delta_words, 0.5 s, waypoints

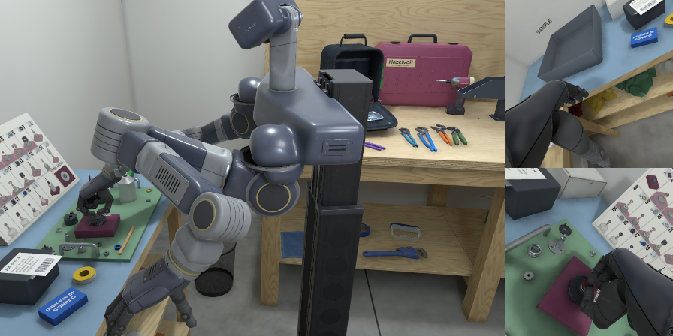R -459 643 1043, -2 100 0, -99 -2 -17, 0, tips 17 37 104, 19 57 106, 6 43 74, -10 41 66, -21 39 60. L -158 516 504, 0 100 0, 100 0 9, 96, tips 15 12 123, 21 -106 124, 4 -106 125, -13 -107 122, -28 -104 102. Base. Camera 699, 0 42 91, 100 -1 0

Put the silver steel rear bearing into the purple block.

R right 1 down 28 away 1 tipright 1 open 2t501499502i500502501m500500500r500500500l500500499 L left 1 tipaway 0
